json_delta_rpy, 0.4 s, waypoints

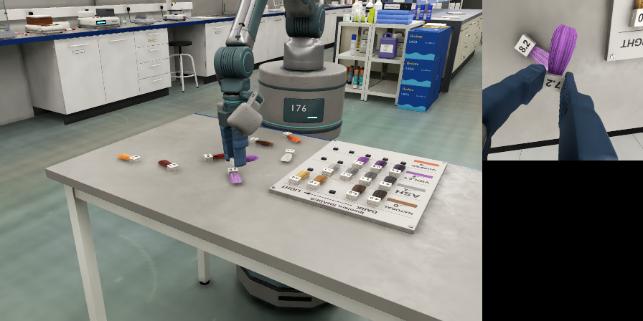R 656 -207 68, 7 5 -100, 79 61 9, 25. Base. Camera 1616 -144 478, -92 -6 -39, -6 100 0

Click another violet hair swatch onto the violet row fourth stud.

{"arm": {"position": {"x": -57.3, "y": 135.0, "z": 0.0}, "rotation": {"roll": 0.8, "pitch": 0.3, "yaw": 9.2}, "grip": 0.00}, "base": {"forward": -0.1, "left": 0.0, "turn_left": 0.0}}
